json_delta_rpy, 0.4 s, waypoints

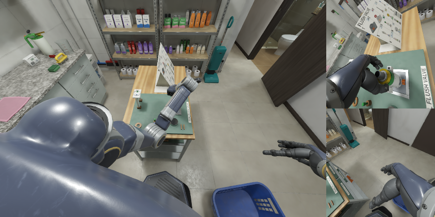R 436 -262 300, 17 57 -80, 79 -57 -23, 96, tips 15 -12 123, 21 106 124, 4 106 125, -13 107 122, -28 104 102. L 588 241 159, 0 -1 -100, -45 -90 0, 56, tips 15 -11 124, 24 -83 126, 6 -82 126, -10 -40 66, -21 -39 60. Head 32 53. Camera 102 32 728, 50 32 -80, 53 -85 -1

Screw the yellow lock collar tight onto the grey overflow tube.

{"right": {"position": {"x": 0.1, "y": 0.4, "z": 0.7}, "rotation": {"roll": 0.0, "pitch": 0.0, "yaw": -0.2}}, "left": {"position": {"x": -0.2, "y": -0.7, "z": 0.2}, "rotation": {"roll": 0.2, "pitch": 0.4, "yaw": 34.9}, "thumb": {"thumb_x": 0.2, "thumb_y": -0.2, "thumb_z": 0.0}, "index": {"index_x": 0.0, "index_y": 0.2, "index_z": 0.0}, "middle": {"middle_x": -0.2, "middle_y": 0.1, "middle_z": 0.0}, "ring": {"ring_x": -0.1, "ring_y": -0.2, "ring_z": -1.2}, "little": {"little_x": 0.3, "little_y": 0.0, "little_z": 0.2}}, "head": {"pan": -0.2, "tilt": 0.0}}
